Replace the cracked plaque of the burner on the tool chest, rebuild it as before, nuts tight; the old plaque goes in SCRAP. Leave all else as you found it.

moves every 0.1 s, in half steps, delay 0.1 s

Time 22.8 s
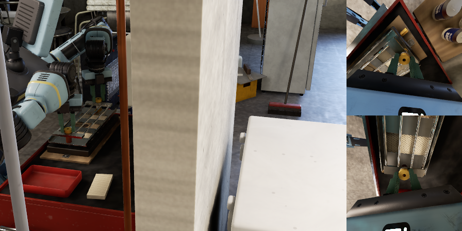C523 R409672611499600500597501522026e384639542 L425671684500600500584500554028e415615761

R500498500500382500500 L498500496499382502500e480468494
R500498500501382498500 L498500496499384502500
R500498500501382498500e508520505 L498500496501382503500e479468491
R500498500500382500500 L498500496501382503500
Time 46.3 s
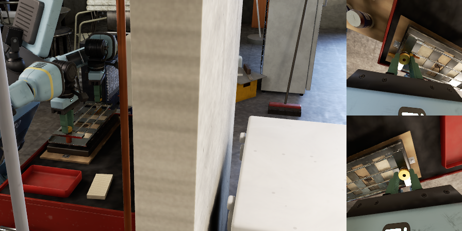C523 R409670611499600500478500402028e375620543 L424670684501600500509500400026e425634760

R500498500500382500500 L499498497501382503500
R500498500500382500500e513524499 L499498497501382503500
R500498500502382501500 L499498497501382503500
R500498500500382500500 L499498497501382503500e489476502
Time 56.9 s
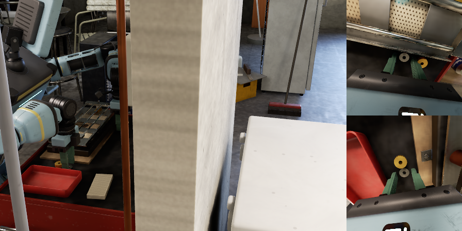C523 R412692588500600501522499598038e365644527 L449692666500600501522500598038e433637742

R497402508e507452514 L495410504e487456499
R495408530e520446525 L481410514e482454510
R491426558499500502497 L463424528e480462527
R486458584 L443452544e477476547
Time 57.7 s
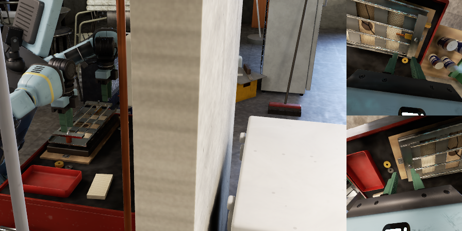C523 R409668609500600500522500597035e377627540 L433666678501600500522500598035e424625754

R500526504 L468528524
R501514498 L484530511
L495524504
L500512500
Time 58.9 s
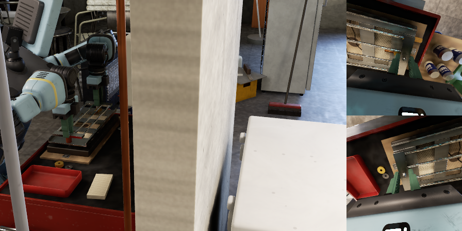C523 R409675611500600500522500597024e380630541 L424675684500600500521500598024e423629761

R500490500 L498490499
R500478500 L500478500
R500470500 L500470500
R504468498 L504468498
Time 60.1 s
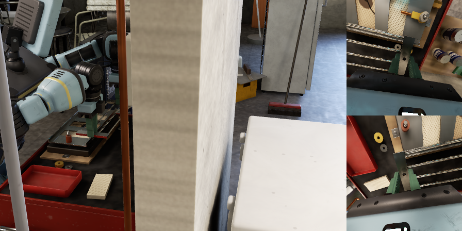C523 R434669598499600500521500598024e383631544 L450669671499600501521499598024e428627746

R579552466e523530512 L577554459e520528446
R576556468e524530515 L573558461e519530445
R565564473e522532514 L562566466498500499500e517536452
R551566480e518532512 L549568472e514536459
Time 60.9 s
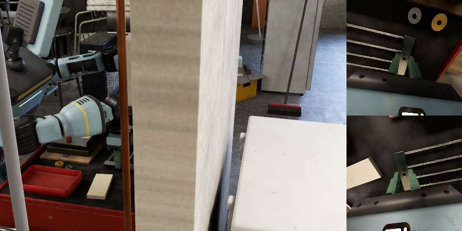C523 R456693587500600500521500598024e391643548 L472693661500600501522499598024e435640729

R500512504 L498512496
hold
hold
R500506504500502500512 L498508496497500501512
hold
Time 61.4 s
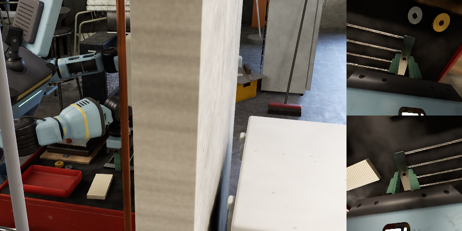C523 R456694588500600500522500598028e391645548 L472694661500600500522500598029e435641729

hold
hold
R500488500 L500490500
R499466502 L500468500
R488442507501500498496 L488444507500500500496
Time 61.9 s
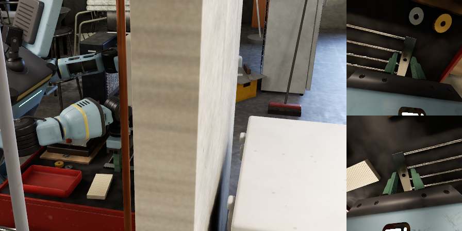C523 R456694588500600500522500598036e391644548 L471694660500600500522500598036e435641729

R466430516 L468430517e488462526
R446428525 L447428527e485454538
R432438532 L433438533
R427446536 L428446537
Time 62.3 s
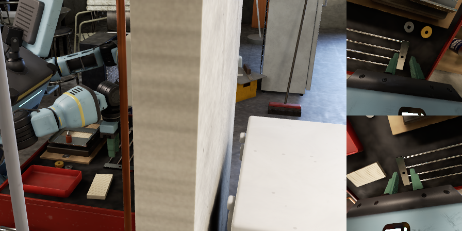C523 R449680591501600500522500597032e388638546 L465680664500600500521500598032e433633734

R425452535501500503500e477468488 L425450539
R421458537 L421456542
R416466541 L416466541502502501500
R413480542 L413480542e475484550
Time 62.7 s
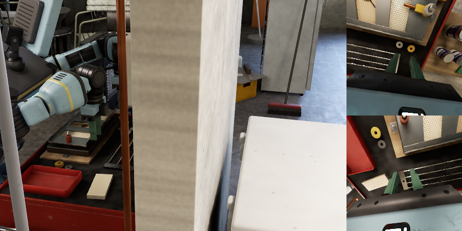C523 R433669599500600501522499598032e383631543 L449669672500600500521500598032e429628746

R413492542 L412492543
R420508539e489488495 L419508540
R433524533e492494495 L432524535
R457536522e499506497 L456536524
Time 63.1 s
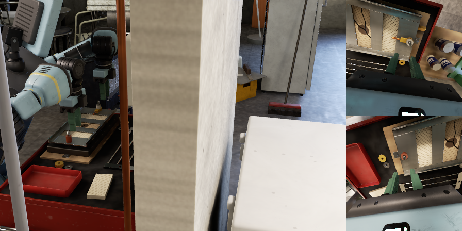C523 R414667608500600501522499598032e380628542 L430667681500600500522500597032e423626757

R482540510 L482540510
R498536503 L497536501
R500530500500500500500 L501530498
R500518500 L500518500
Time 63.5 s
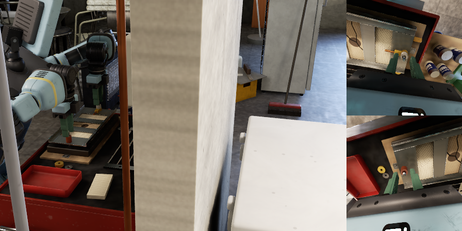C523 R409675611500600501522499598032e380631541 L424675684500600500522500597032e423629761

hold
hold
hold
R500504500 L501504498
R500506500499500502484 L501506498499498497484
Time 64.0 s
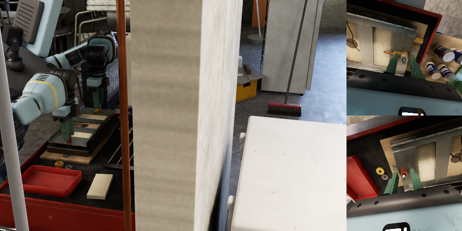C523 R409677612500600501522499598032e380632540 L424677684499600500522500597032e423630761

hold
R500502500 L500502500500500500500
hold
R500498500 L500498500
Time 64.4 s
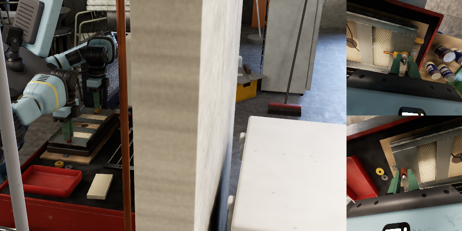C523 R409678612499600500522500598019e381632541 L424678684500600500522500598019e423631761

R500480500500500500495 L500486500500500500495
R500458500 L500468500
R500444500 L498454499
R496442495e488468504 L503452495
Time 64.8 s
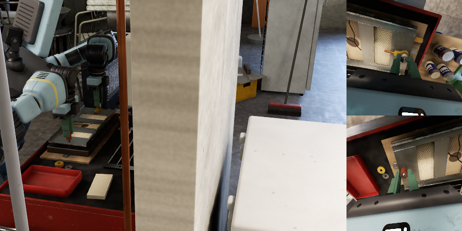C523 R409672611499600500522500598019e380629542 L424673684500600500522500598019e422628761

R481454471 L521460471
R464470441 L541470443e518476443
R452490419 L556486422e526482424
R449512417 L561496413e528490413
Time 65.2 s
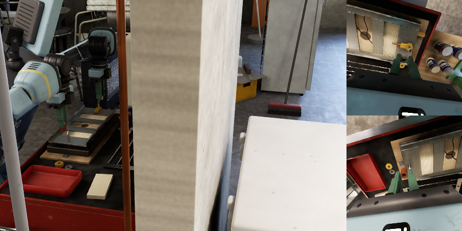C523 R405663605500600500522500598019e373627537 L429666678500600500522500598019e424625754

R461548439 L564504413e525498409
R478578464 L563512417e520504413
R493590486 L550544437
R499584497 L531578460
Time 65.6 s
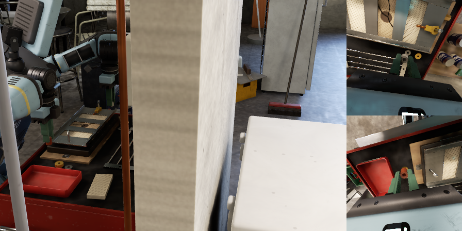C523 R396675591499600500522500598019e360638525 L444667657500600501522499598019e431625732

R501568503 L514592483
R499552502 L505588496
R500536500e495510497 L500572500e509530504
R500524500 L499556502e505520503
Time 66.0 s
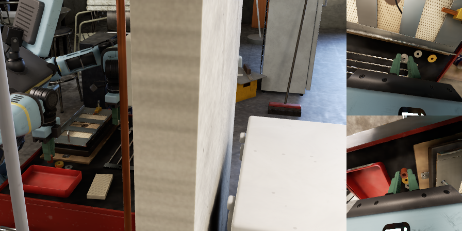C523 R396688591499600500522500598019e360643524 L447684654500600500522499598019e434633730

R500512500 L500538500
L500526500
L500512500
L500504500
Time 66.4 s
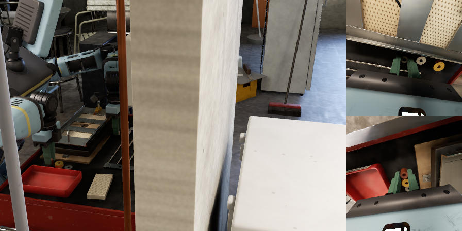C523 R396691591500600500522500598019e359643524 L446693654501600500522500598019e434637731

hold
hold
R500500500 L500500500
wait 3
R500500500500500500513 L500500500500500500513
hold
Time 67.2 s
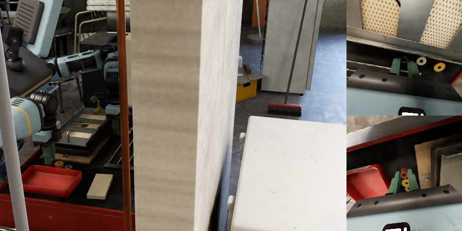C523 R396691591499600500522500598019e360643524 L446694654501600500522500598022e434637731

hold
hold
R500492500 L500492500
R500470500 L500470500
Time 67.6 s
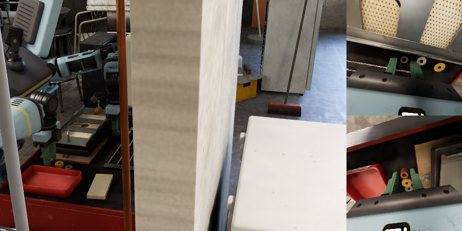C523 R396691591499600500522500598032e360643524 L446693654501600500522500598032e434637731

R500444500 L500442500
R501420503 L499418502
R506410513e514452519 L495406508500510500500e486454503
R519420536e538446534 L482412524500536500500e485460516
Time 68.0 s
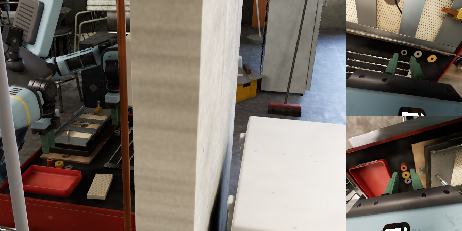C523 R396677592500600500522500598032e360639525 L446679654501600500523500597032e433632731

R535442561500500500539 L471430541500560500503e486476536
R546470580 L461460556500580500500e491498551
R548496584 L457482563500592500500e492512559
R541520572 L454496563500596500500e491518561
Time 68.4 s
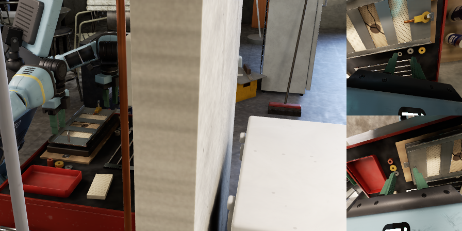C523 R405667608499600500522500598061e376627539 L438666666501600500573500568035e430627741

R530538550 L453500562500594500500e490522560
R514554523 L453502562501594498500e487522556
R503556507 L456508557501590498500e487522553
R498544499 L463522550502578501500
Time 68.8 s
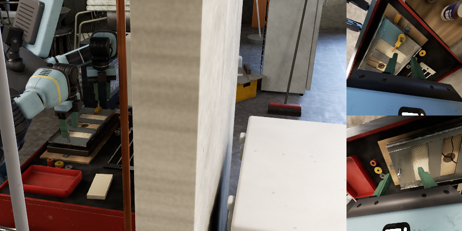C523 R409677615499600500522500598071e383631544 L428667679501600500600499504035e427632754

R498528499 L473538538502556501500
R500514500 L488552518502528501500
L498552503
L500542500
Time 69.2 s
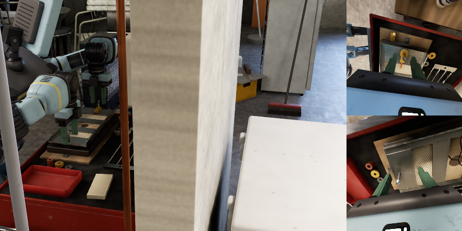C523 R409681615500600500522500598071e383633543 L424675684500600500598500478035e426638759

L500526500
L500512500
hold
hold
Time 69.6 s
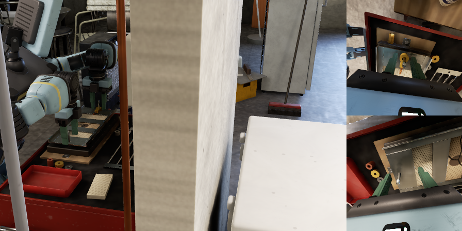C523 R409681615500600500522500598071e383633543 L424680684500600501598500478035e427641760

L498502499
L498506499497500501483
hold
L502500501500500500500
hold
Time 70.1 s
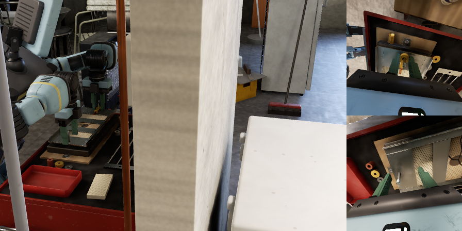C523 R409681615500600500522500598071e383633543 L424681684500600499598500478024e427642760

L500496500
L500480500500500500494
L500460500
L500444500
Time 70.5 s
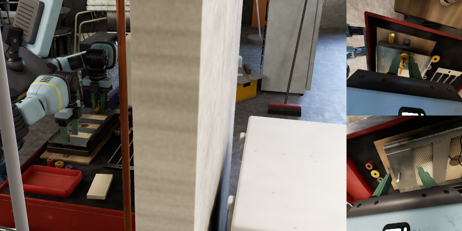C523 R409681615500600500522500598071e383633543 L424679684500600500598500478023e427641760

L504440500e493464496
L536452500e488456500
L569468500e495472492
L594484499e503490488
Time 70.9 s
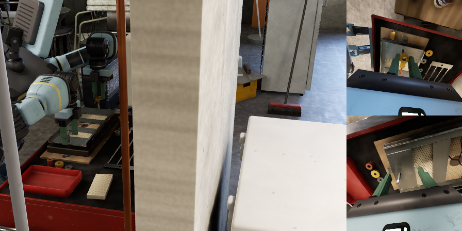C523 R409681615500600500522500598071e383633543 L427668684500600500598500478023e425633759

L605500499e504492486
L610504500e507492478
L604512498e512502474
L579544499e514520483
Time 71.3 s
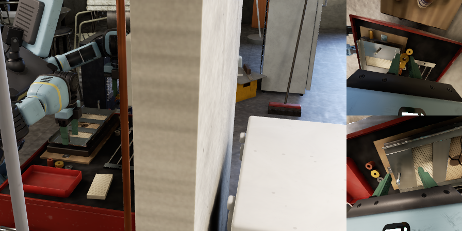C523 R409681615500600500522500598071e383633543 L452666684499600500598501479023e427632754

L550578499
L524592499498500499500
L507588500
L500572500
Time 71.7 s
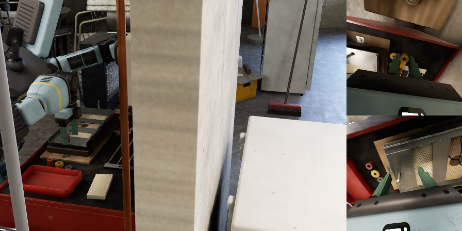C523 R409681615500600500522500598071e383633543 L462682684500600500598500478023e429641754

L498556499e501520506
L498540499
L498524499
L499512502
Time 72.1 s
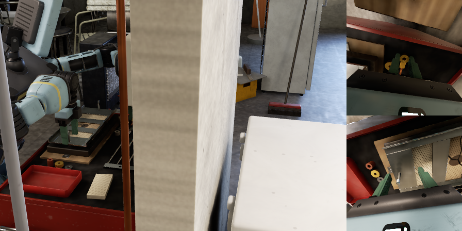C523 R409681615500600500522500598071e383633543 L462694684500600500598500478023e430644755

hold
hold
L500500500
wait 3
L500500500500500500511
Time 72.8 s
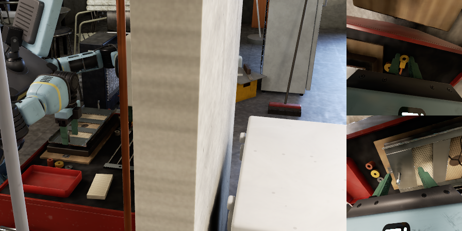C523 R409681615500600500522500598071e383633543 L461694684500600500598500478023e430644755

L500496500
L500476500
L500452500
L500424500
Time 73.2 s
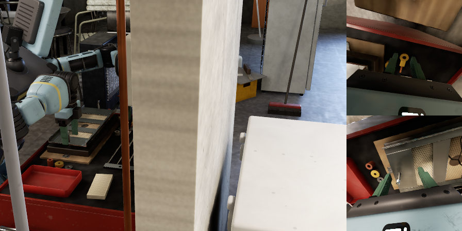C523 R409681615500600500522500598071e383633543 L461691684500600500598500478034e430644755

L497406501500496500500
L478406498502474501500e490448493
L457420496502450501537e484446502
R500500500 L438448496502430501500e481454511
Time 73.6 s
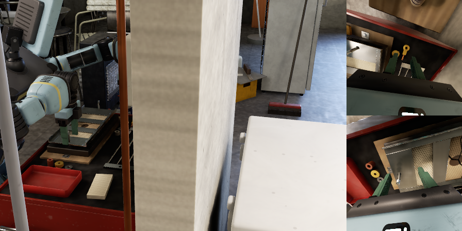C523 R409681615500600500522500598071e383633543 L457669683500600500600500498038e428632753

L427476495501414503500e480464516
L425494494501408503500e481472519
L423498493502408501500e482474517
L423500493502408501500e484474511
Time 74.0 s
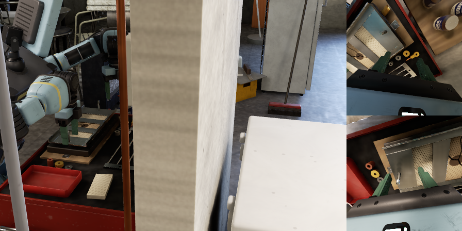C523 R409681615500600500522500598071e383633543 L443666682500600500585500553071e424626756

L423500493501408503500e482472510
L431512493499416502500e486478507
L441528495499430502500e490486505
L463546498501454503500
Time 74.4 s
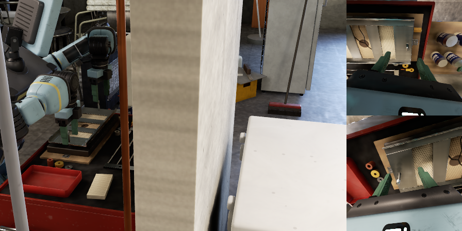C523 R409681615500600500522500598071e383633543 L427668681501600500536500593071e421621758

L487556499
L498552499500496500500
L500538500
L500520500
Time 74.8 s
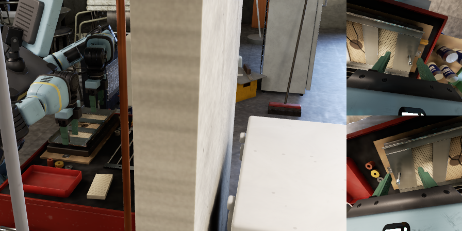C523 R409681615500600500522500598071e383633543 L424680681500600500522500598071e422624758

L500508500
hold
hold
R500506500 L500506500
R500512500500498500474 L502512501499500502474
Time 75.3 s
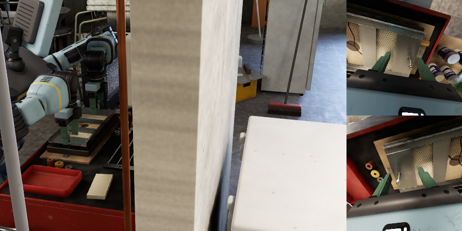C523 R409681615500600500522500598071e383633543 L424681681500600500522500598071e422624758

R500510500
R500504500
hold
R500498500 L500498500
